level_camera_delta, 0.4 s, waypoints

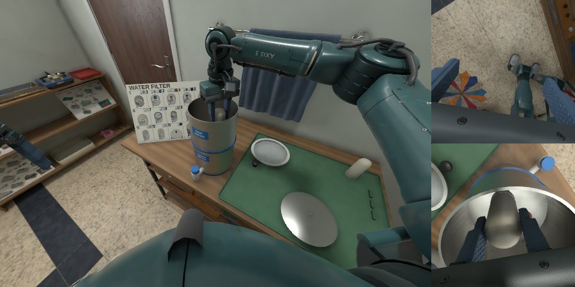R 12 282 415, 0 100 0, -89 0 -46, 41. L -439 259 181, 0 100 1, 95 0 31, 110. Base. Head -8 45. Camera 564, 0 70 71, 100 0 0

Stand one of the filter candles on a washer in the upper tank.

R500525500500500500460 L500500500 B500500500 E500500
